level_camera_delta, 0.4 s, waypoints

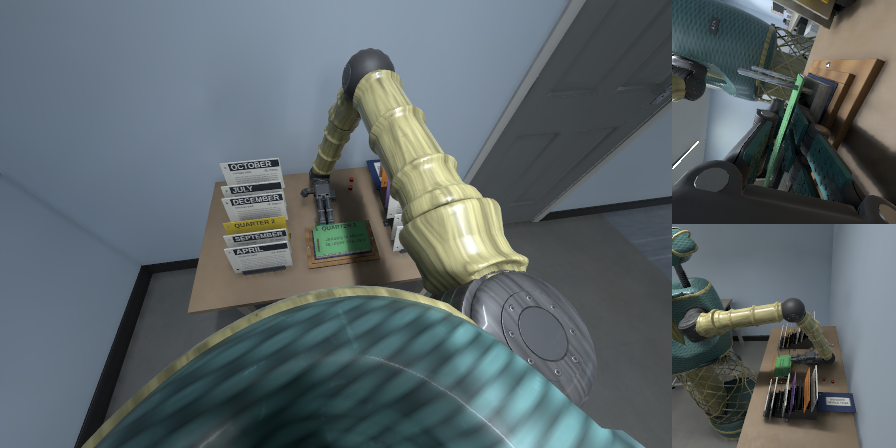R -34 673 502, 15 6 -99, -1 100 6, 13. Base. Head -30 54. Camera 1476, 0 81 59, 100 0 0

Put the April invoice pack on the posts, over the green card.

R505455513519500503500 B500500500
